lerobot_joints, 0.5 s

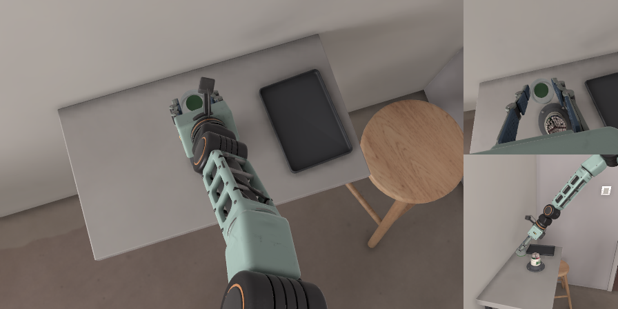R joints 9 47 28 104 4 0 140, 642 220 124, 48 39 -79, 65 -76 1, 55. Torso joints 403. Camera 319 16 1226, 22 9 -97, 35 -94 0
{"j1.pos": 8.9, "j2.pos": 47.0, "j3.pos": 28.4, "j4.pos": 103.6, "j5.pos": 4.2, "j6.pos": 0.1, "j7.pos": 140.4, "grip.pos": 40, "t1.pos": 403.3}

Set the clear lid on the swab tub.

{"j1.pos": 23.7, "j2.pos": 42.7, "j3.pos": 36.9, "j4.pos": 116.6, "j5.pos": 1.9, "j6.pos": -3.3, "j7.pos": 136.0, "grip.pos": 38, "t1.pos": 403.3}
